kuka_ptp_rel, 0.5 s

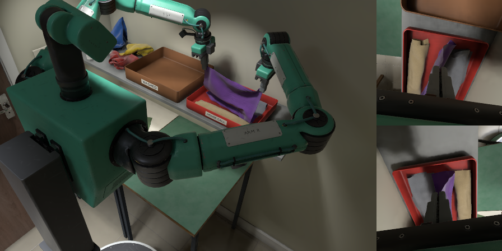R joints 100 46 -87 88 -86 91 -47, 675 -276 1346, 14 7 -99, -99 2 -14, 2. L joints 121 10 -120 78 -60 69 -33, 673 1 1344, 14 -7 -99, 99 1 14, 2. Torso joints 873. Base. Camera -263 -590 1960, 61 44 -66, 60 -80 3

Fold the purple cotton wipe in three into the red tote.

R: PTP_REL {A1 2.48, A2 -0.95, A3 -0.71, A4 -2.17, A5 0.76, A6 0.31, A7 -1.13}
R: GRIP(0.0)
L: PTP_REL {A1 0.95, A2 -0.24, A3 0.75, A4 -2.05, A5 0.13, A6 1.55, A7 -1.21}
L: GRIP(0.0)
